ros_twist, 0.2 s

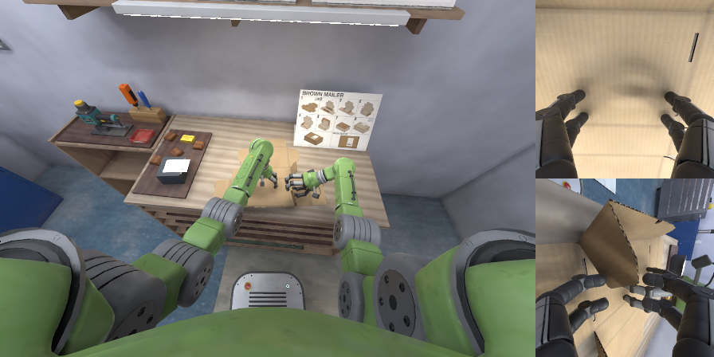R 501 -95 56, -1 79 -61, -1 61 79, 44, tips 19 -30 131, 18 30 131, -18 30 131, -18 -30 131. L 556 31 16, 1 0 -100, -1 100 0, 110, tips 19 63 146, 18 -63 146, -18 -63 146, -18 64 146. Base. Head 0 57. Camera 75 9 779, 56 0 -83, 0 -100 1

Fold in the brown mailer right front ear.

right_twist: {linear: {x: 0.166, y: 0.040, z: -0.035}, angular: {x: -1.03, y: 0.02, z: 0.00}}
right_gripper: {position: 0.044}
right_thumb: {thumb_x: 0.000, thumb_y: 0.000, thumb_z: 0.000}
right_index: {index_x: 0.000, index_y: 0.000, index_z: 0.000}
right_middle: {middle_x: 0.000, middle_y: 0.000, middle_z: 0.000}
right_ring: {ring_x: 0.000, ring_y: 0.000, ring_z: 0.000}
left_twist: {linear: {x: 0.012, y: 0.002, z: 0.119}, angular: {x: -0.01, y: 0.06, z: 0.04}}
left_gripper: {position: 0.035}
left_thumb: {thumb_x: 0.002, thumb_y: -0.130, thumb_z: -0.008}
left_index: {index_x: 0.000, index_y: 0.187, index_z: -0.028}
left_middle: {middle_x: 0.000, middle_y: 0.186, middle_z: -0.024}
left_ring: {ring_x: 0.000, ring_y: -0.185, ring_z: -0.028}
cmd_vel: {linear: {x: 0.002, y: 0.000}, angular: {z: 0.00}}
head: {pan: 0.00, tilt: 0.00}
